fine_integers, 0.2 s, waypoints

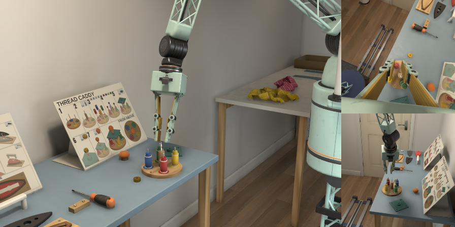R 517 564 162, -10 35 -93, 95 30 1, 26. Base. Camera -423 1753 713, 58 -76 -29, -80 -60 -1
51682,56374,16198,-16745,-22830,-3191,2599,0,0,0

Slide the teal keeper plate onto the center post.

53884,52347,16012,-16476,-22203,-3673,4306,-8,7,-2
